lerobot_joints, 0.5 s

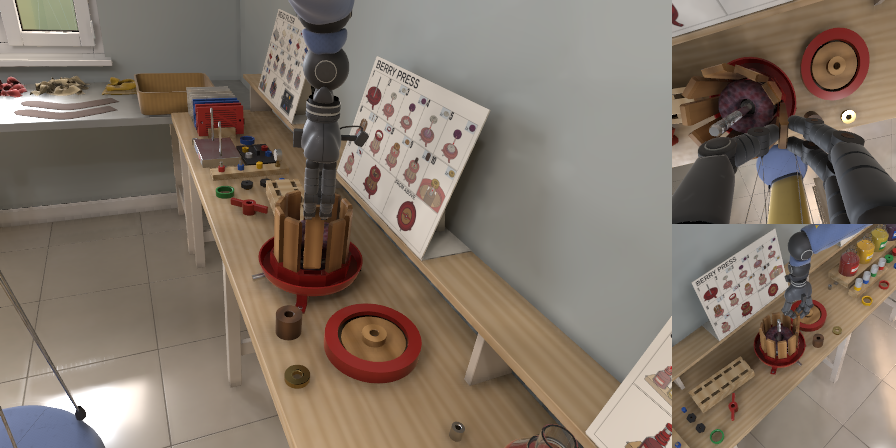R joints 110 46 -127 108 -65 6 -95, 728 -330 1014, 0 0 -100, -44 -90 0, 7, tips 0 -16 176, 15 13 178, -15 13 178. Torso joints 828. Base. Camera 306 -1027 1452, 48 72 -50, 85 -52 8
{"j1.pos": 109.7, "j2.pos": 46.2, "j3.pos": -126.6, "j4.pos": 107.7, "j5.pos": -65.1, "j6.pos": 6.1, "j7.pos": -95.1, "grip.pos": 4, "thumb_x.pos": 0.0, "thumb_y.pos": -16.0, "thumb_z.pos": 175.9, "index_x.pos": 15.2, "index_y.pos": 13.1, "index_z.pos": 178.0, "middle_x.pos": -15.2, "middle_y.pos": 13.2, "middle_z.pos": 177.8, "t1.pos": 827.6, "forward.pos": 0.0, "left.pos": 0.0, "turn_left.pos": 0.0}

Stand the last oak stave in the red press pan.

{"j1.pos": 108.0, "j2.pos": 44.3, "j3.pos": -126.6, "j4.pos": 106.2, "j5.pos": -65.1, "j6.pos": 5.6, "j7.pos": -94.2, "grip.pos": 0, "thumb_x.pos": 0.0, "thumb_y.pos": -3.6, "thumb_z.pos": 170.7, "index_x.pos": 15.2, "index_y.pos": 3.7, "index_z.pos": 174.6, "middle_x.pos": -15.2, "middle_y.pos": 3.9, "middle_z.pos": 174.3, "t1.pos": 827.7, "forward.pos": 0.0, "left.pos": 0.0, "turn_left.pos": 0.0}
